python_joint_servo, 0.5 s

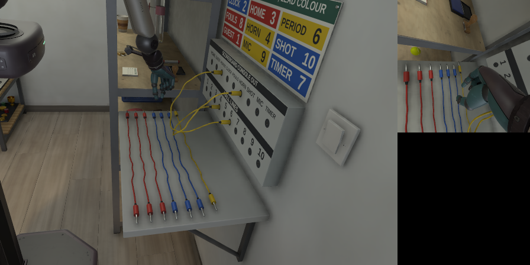R joints -19 59 6 99 -17 -7 -12, 519 228 138, -1 -19 -98, 67 73 -15, 13, tips 15 27 124, 15 67 125, 7 43 74, -10 40 66, -22 39 60. Torso joints 940. Base. Camera 350 -807 607, 28 81 -51, 96 -25 13
arm.servo_j([-0.325, 1.036, 0.111, 1.727, -0.292, -0.118, -0.217])
arm.gripper.move(0.013)
arm.move_thumb(0.015, 0.027, 0.124)
arm.move_index(0.015, 0.067, 0.125)
arm.move_middle(0.007, 0.043, 0.074)
arm.move_ring(-0.010, 0.040, 0.066)
arm.move_little(-0.022, 0.039, 0.060)
torso.move(0.940)
base.move(0.000, 0.000, 0.000)

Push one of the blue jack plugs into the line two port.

arm.servo_j([-0.230, 1.195, 0.231, 1.702, -0.196, -0.337, -0.024])
arm.move_thumb(0.015, 0.027, 0.125)
arm.move_little(-0.021, 0.039, 0.060)
